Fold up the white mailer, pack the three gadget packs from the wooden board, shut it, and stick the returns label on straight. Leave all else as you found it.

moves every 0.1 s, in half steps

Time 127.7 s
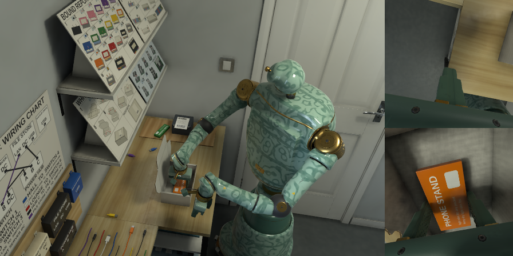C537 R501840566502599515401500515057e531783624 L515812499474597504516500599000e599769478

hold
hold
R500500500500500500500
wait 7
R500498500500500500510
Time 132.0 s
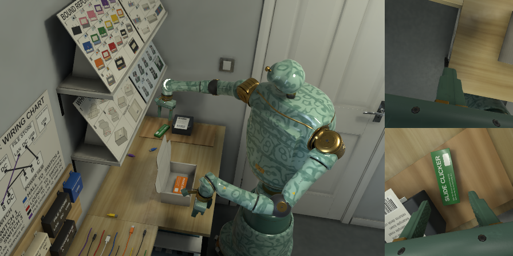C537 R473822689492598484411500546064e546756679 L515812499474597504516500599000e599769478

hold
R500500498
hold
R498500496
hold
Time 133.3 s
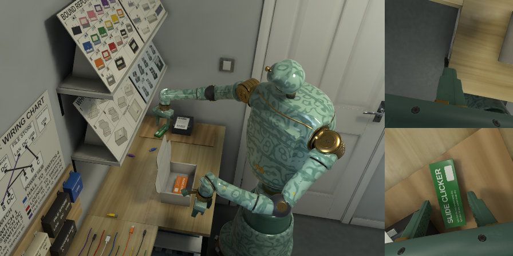C537 R470835682492598484412501547060e542762673 L515812499474597504516500599000e599769478

R496544496
R500530498
R502514502
hold
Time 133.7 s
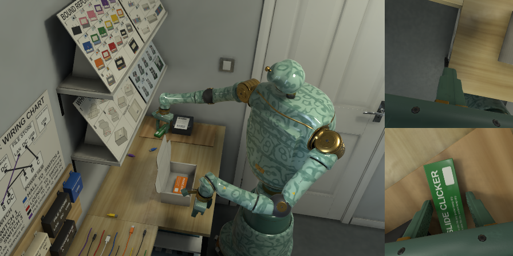C537 R469842682492598484412501547056e539764668 L515812499474597504516500599000e599769478

R500500500
R500500500502500500480
hold
hold
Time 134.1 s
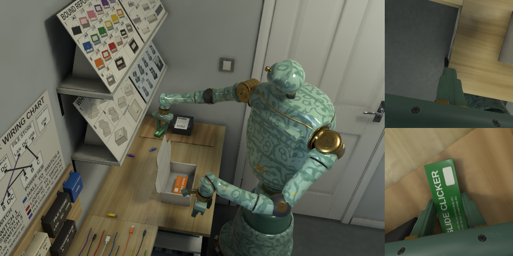C537 R469842682492599485412500547041e539764668 L515812499474597504516500599000e599769478

R502498500500500500491
hold
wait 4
R502498502
hold
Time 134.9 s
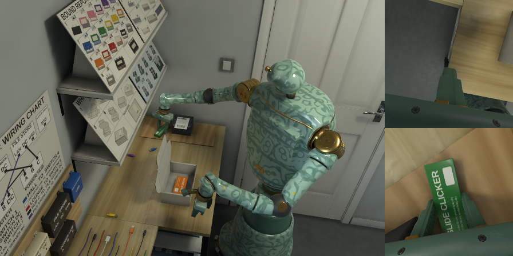C537 R470842682492599485412500547040e539764669 L515812499474597504516500599000e599769478

hold
hold
R500480500
R500458496
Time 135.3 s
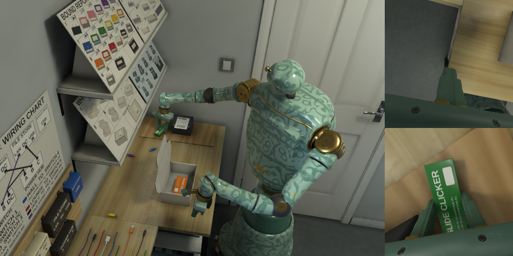C537 R469840682492599485412500548040e540764670 L515812499474597504516500599000e599769478

R503442474
R507436449498498500500e535490532
R513440419
R519448399498498500500
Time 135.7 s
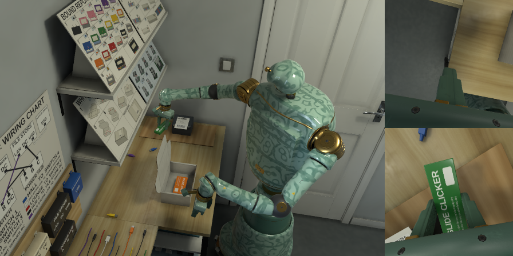C537 R471827670492599486412499547040e546761676 L515812499474597504516500599000e599769478

R534460391498496500500
R552468393498492498500
R571478397498488498500
R587484399498484498500e547506513
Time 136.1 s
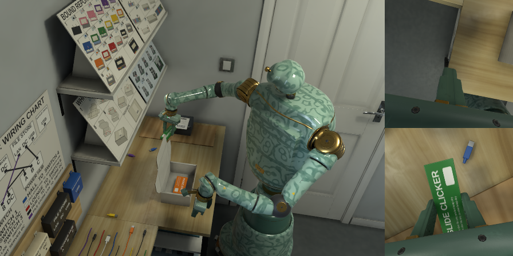C537 R483821648492599486409499541040e554760681 L515812499474597504516500599000e599769478

R595488402496484498500e547510509
R595488402496484498500e535506508
R587490399498484498500e517502506
R576490393498484498500e494500499
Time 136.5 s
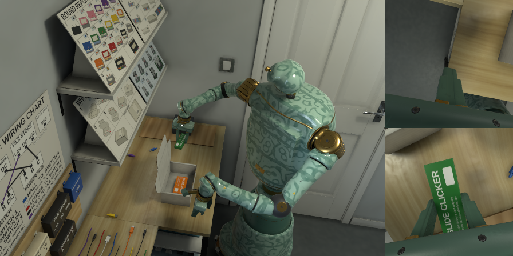C537 R500819631494599484405500532040e561761682 L515812499474597504516500599000e599769478

R554492389498486500500e463500488
R535494383498488500500e436506473
R511496374498490498500e415522449
R492496370498492498500e414544420
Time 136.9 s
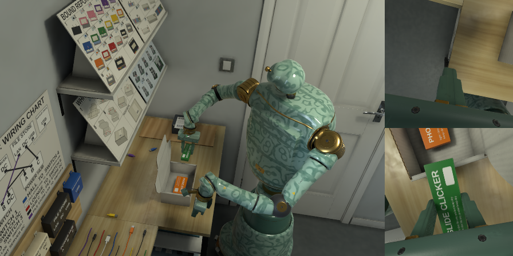C537 R508818603496599484403500523040e549763676 L515812499474597504516500599000e599769478

R480498367498492500500e424562399
R476498365498492502500e434564382
R476498363498494502500e443558373
R478498369498494502500e455544375
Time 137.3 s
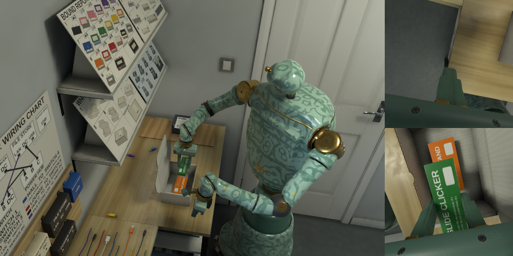C537 R504818575497599483402500518040e535775653 L515812499474597504516500599000e599769478

R483510410
R491520455
R496518485500498500500
R498506496500498500500
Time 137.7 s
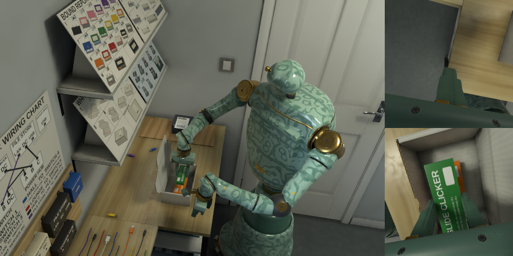C537 R502821566498599483401500516040e533780641 L515812499474597504516500599000e599769478

hold
hold
R500512500
R498530500
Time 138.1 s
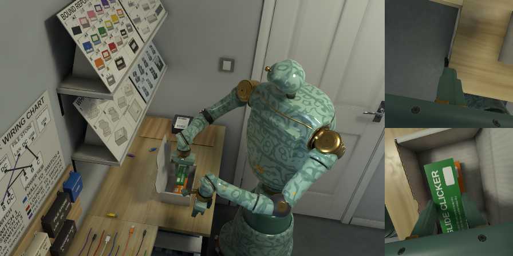C537 R502823566498599483401500515040e533780640 L515812499474597504516500599000e599769478

R498550500
R498560502
R498554502
R498540502
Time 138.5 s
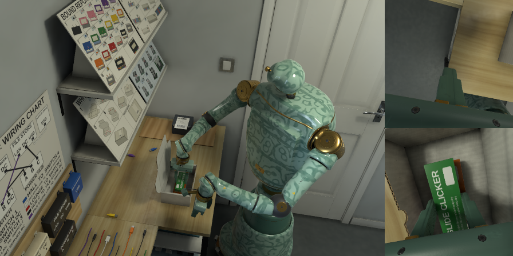C537 R501834566498599483401500516040e537783639 L515812499474597504516500599000e599769478

R498524500
R500512500
hold
hold
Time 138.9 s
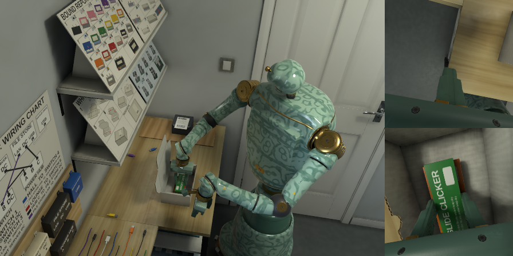C537 R501837566497599483401500516040e538784639 L515812499474597504516500599000e599769478

R502502500500500500510
Re506506499
R500498500500500500503
R500494500
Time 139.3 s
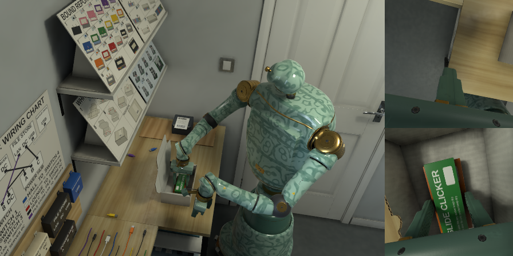C537 R501837566497599483401500515053e538785638 L515812499474597504516500599000e599769478

R502468500
R506428499 L502498498502498500500
R507408491498504502496 L507492495506492499500
R504418478494510503500 L513486487514480498500
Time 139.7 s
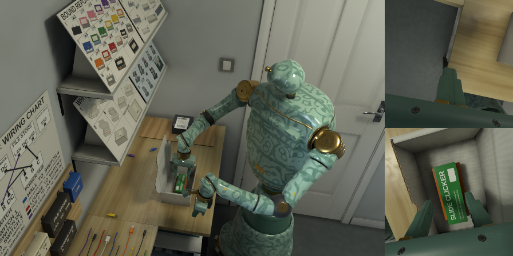C537 R502825565496598483401499517053e535782640 L515811498474597505514498599000e599769478

R502440466492516503490 L522476478525466497500
R499462454489520505500e495508469 L529468471535454494500
R498474447487524507493 L532462465541446492514
R496480445487526509500 L532460463543444493500
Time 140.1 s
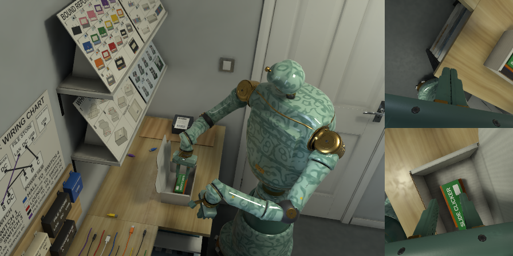C537 R502815555489596475406497533036e533782635 L522804491474594522478472593013e605770471

R496480447487526509494 L530460463543444493520
R496480447487526509500 L530458463543444493500
R498480447487524509493 L530458463543444493505
R498480447487524509500 L530458463543444495500
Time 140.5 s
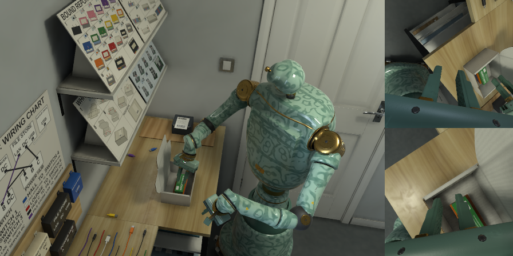C537 R501812545479593471412496548023e534785626 L527796485467587536446451569025e615769463

R498480447487526509494 L528458463541444494505
R496480447487526509500 L528458463541444492500
R496478447485526508500 L528458461543444493506e556502480
R496478447485524508500 L529458459543444493500e558504484
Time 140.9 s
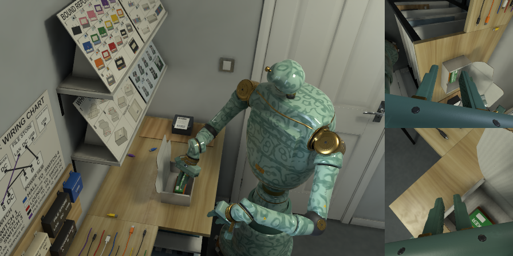C537 R500807533467588466425497566017e536787617 L534786475452575546422439517036e627769458

R497480449487524509500 L529458459543444495508
R497480449487526509500 L527458459541444494500
R497480455489522507483 L524462462537452494500
R498484466491516505500 L519470470529462495500
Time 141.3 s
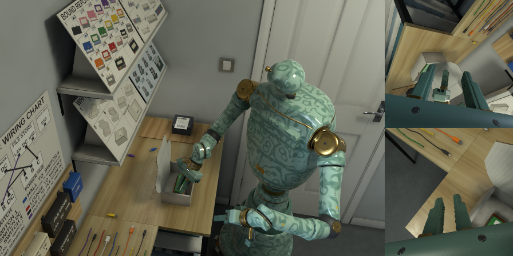C537 R499803523457583466437499578002e539788606 L540778467438564545422445471044e640769454

R498490480494510503500 L510482481518476498500
R499496490496506504500 L505490492508490499500
R500498498
L500500502
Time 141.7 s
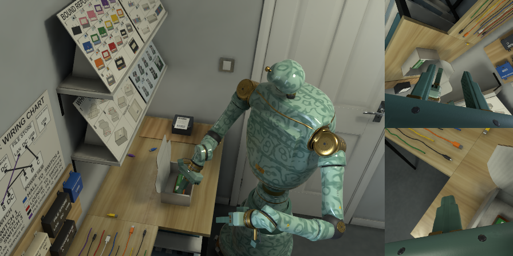C537 R499802520454582466440500580000e540788603 L540776465435562544424447462044e643768454

hold
hold
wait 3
B500502494
B500505484
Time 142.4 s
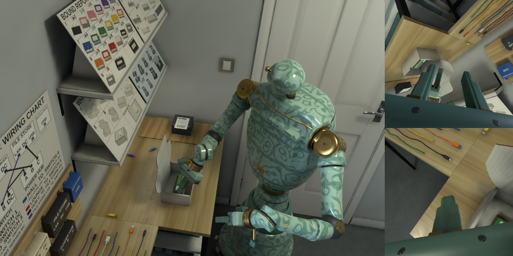C537 R499802522453582466441500581000e540788604 L539777466436562544424447463044e642768453

B500508472
B499512461
B499515451
L502498500 B500518442
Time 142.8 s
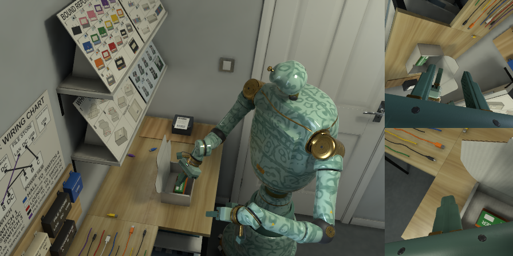C537 R496802533450582472451500587000e547788609 L530777473441562552420447473044e632768448

B500520434
B500522428
B500523423
B501524420
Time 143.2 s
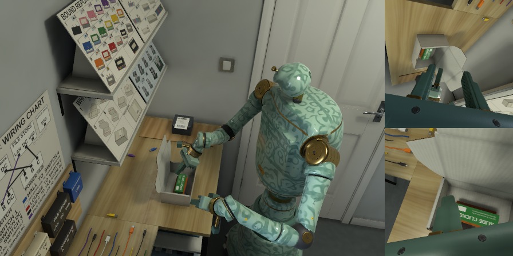C537 R495802551445582482468500595000e560788617 L517777485452562562416447488044e611768442

B501525418
B500525419
B500524422
B500522427
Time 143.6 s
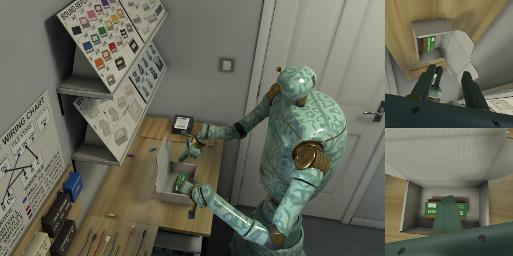C537 R498802573443582495491500600000e577788622 L504777504468562571415447508044e585768440

B500520432
B500518439
B500516448
B500513458
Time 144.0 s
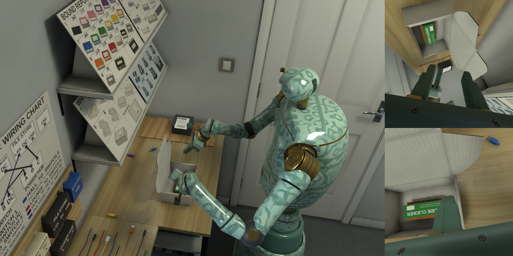C537 R505802591443582506511500599000e590788624 L497777522483562576419447524044e566768443

B500509469
B500506481
hold
hold
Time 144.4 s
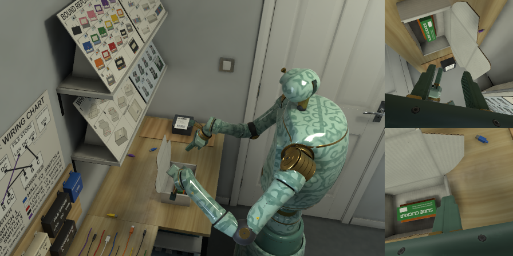C537 R507802595443582509516500599000e595788623 L496777527486562577420447528044e559768445

hold
hold
R500502500 L500502500
R500512500e500514500 L500512500e492484477
R502530500e498532500 L500530500e486480458
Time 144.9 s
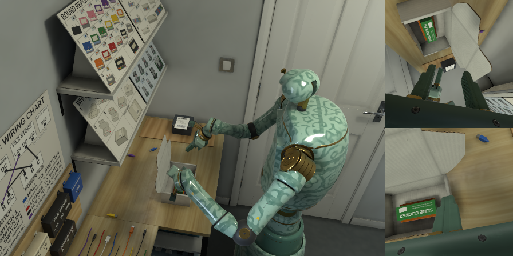C537 R507804595443582509515500599000e595789623 L496779527486562577420447528044e559767443

R502546500e498548502 L500544498e486490458
R500550500e498550502 L500548498e487502466
R500544500e496548500 L500542498e489506475
R502530500e492546497 L502530500e488508479
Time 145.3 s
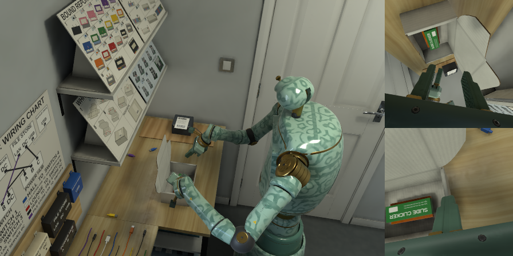C537 R507814595443582509515500599000e595799624 L496788527486562577420447528044e556767436

Re494528497 Le492496485
hold
R500496500 L502496498
hold
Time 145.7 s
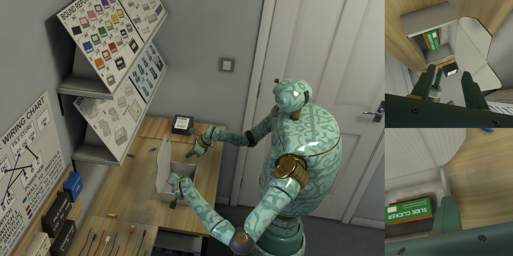C537 R507815595443582509515500599000e594802623 L496789527486562577420447528044e555766434

hold
L489496507509500489500
L476490514518500478500
L460486520530502463500
